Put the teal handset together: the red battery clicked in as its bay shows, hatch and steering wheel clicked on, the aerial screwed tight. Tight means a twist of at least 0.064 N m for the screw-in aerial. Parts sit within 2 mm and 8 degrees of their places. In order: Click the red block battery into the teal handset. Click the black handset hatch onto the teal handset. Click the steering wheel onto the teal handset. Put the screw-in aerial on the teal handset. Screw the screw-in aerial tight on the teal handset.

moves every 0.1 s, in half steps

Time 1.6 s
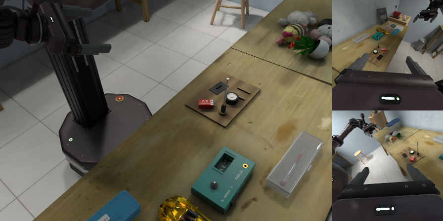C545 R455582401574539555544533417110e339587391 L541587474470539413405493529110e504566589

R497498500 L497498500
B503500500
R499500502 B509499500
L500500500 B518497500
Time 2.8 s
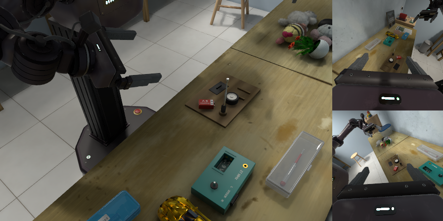C545 R487582371574539555544533417110e368587362 L573587443470539413405492529110e534567561

B549493500
B544494500
B538495500
B531496500
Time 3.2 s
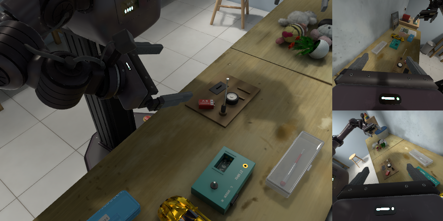C545 R500582357574539555544533417110e383587348 L586587430470539413405492529110e548566547

B523497500
B513498500
hold
hold
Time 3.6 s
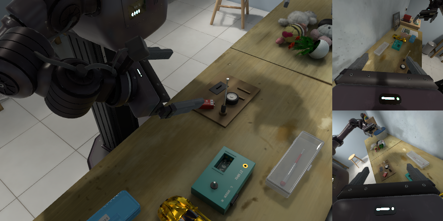C545 R503582354574539555544533417110e387587344 L590587426470539413405493529110e553566542

hold
hold
hold
hold
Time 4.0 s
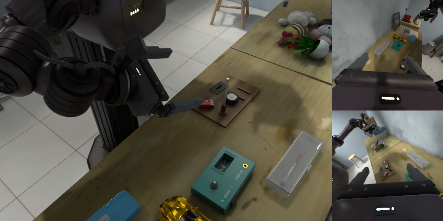C545 R504582354574539555544533417110e387587344 L590587426470539413405492529110e553567542

hold
hold
hold
hold
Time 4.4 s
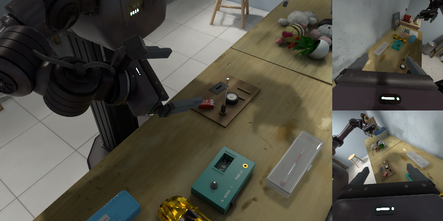C545 R503582354574539555544533417110e387587344 L590587427470539413405493529110e553567542

R519502518513502503500
R543502539528504507500
R558498562534502509500
R561492577531498509500
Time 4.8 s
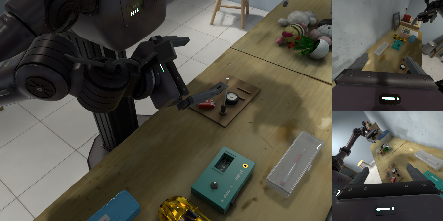C545 R514582364572532561541552425110e389583341 L590587426470539413405493529110e553567542

R539492554521498506500e520466475
Re516514493
Re517542501
Re522546502
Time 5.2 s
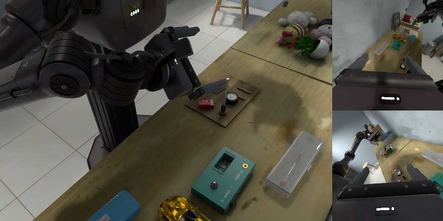C545 R517582369572529563540557428110e393583338 L590587427470539413405493529110e553567542

Re526546503
Re529546503
R508498519503498503460e537536496
R529490559511494509460e560520479
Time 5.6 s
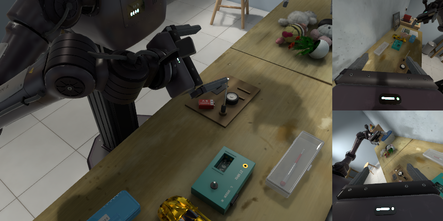C545 R519581372571529565540559430110e400593338 L590587426470539413405493529110e553567542

R545486595514488514460e586514469
R544486612510486516500e608516471
R534488614506484518460e620516478
R523496616501484518460e624510486
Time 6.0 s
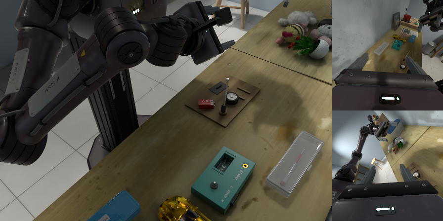C545 R528579396558532574539569439070e422597332 L590587427470539413405492529110e553567542

R513506615494486521472
R501516617487486523500
R494532610480488525500e621466505
R485554601469492526500e608426497
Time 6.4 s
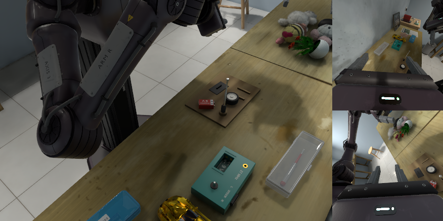C545 R529585421543551574532568434042e450594332 L590587427470539413405493529110e553566542

R479572578462498526500e589400495
R477584545456506523500e574394498
R478590511454510519500e562394506
R483590476452516515500e547396512
